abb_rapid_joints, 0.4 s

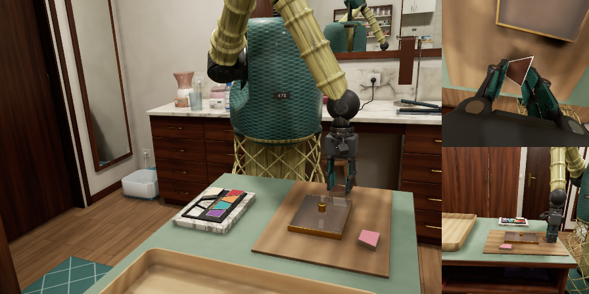R joints 133 -11 35 112 -40 -28 97, 574 153 35, 0 -1 -100, -47 -88 0, 38. Torso joints 605. Base. Camera 1571 -104 464, -95 -8 -29, -6 100 -7
MoveAbsJ [132.8,-11.1,34.9,112.1,-40.2,-27.7,96.6], vmax, fine, tool0;
g_MoveTo 37.8;
Set_torso [605.1];
Set_base [0.0,0.0,0.0];

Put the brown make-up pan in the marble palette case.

MoveAbsJ [133.9,-9.5,35.9,112.8,-40.5,-29.1,94.1], vmax, fine, tool0;
g_MoveTo 22.0;
